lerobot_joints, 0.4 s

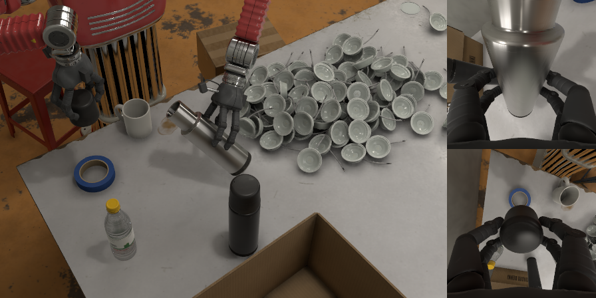R joints 114 58 -93 118 106 -98 -49, 422 -259 305, -1 0 -100, -34 94 0, 56, tips 19 -36 146, 18 36 146, -18 36 146, -18 -36 146. L joints 122 19 -147 102 -57 -3 -146, 593 18 158, 39 -60 -70, -84 8 -54, 65, tips 19 40 146, 18 -41 146, -18 -41 146, -18 40 146. Torso joints 403. Camera 1494 -514 1402, -54 33 -78, 54 84 -1
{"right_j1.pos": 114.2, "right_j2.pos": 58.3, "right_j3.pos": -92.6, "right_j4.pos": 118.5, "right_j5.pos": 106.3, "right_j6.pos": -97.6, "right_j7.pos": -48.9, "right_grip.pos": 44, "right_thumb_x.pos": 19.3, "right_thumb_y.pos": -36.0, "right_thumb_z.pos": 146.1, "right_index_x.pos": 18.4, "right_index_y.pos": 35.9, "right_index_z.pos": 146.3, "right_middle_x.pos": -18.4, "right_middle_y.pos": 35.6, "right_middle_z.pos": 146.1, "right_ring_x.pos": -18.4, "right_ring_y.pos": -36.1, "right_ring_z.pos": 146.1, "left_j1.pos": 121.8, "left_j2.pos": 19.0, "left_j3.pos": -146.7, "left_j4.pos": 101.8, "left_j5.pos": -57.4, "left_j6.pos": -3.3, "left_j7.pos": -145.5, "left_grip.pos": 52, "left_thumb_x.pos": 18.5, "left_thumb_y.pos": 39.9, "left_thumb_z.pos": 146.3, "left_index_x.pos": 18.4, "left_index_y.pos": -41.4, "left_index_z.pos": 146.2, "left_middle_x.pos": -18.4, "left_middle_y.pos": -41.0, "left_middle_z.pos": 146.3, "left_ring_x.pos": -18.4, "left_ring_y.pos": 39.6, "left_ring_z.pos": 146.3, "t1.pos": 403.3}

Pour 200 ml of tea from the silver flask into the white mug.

{"right_j1.pos": 114.2, "right_j2.pos": 58.0, "right_j3.pos": -92.6, "right_j4.pos": 118.5, "right_j5.pos": 106.2, "right_j6.pos": -97.7, "right_j7.pos": -48.8, "right_grip.pos": 33, "right_thumb_x.pos": 18.5, "right_thumb_y.pos": -2.9, "right_thumb_z.pos": 135.1, "right_index_x.pos": 18.4, "right_index_y.pos": -11.5, "right_index_z.pos": 126.1, "right_middle_x.pos": -18.4, "right_middle_y.pos": -11.3, "right_middle_z.pos": 126.1, "right_ring_x.pos": -18.4, "right_ring_y.pos": 11.3, "right_ring_z.pos": 125.9, "left_j1.pos": 122.6, "left_j2.pos": 18.2, "left_j3.pos": -142.6, "left_j4.pos": 106.1, "left_j5.pos": -74.0, "left_j6.pos": 4.1, "left_j7.pos": -143.6, "left_grip.pos": 40, "left_thumb_x.pos": 18.4, "left_thumb_y.pos": 4.6, "left_thumb_z.pos": 135.6, "left_index_x.pos": 18.4, "left_index_y.pos": 7.9, "left_index_z.pos": 128.4, "left_middle_x.pos": -18.4, "left_middle_y.pos": 8.7, "left_middle_z.pos": 128.3, "left_ring_x.pos": -18.4, "left_ring_y.pos": -9.5, "left_ring_z.pos": 127.5, "t1.pos": 403.8}
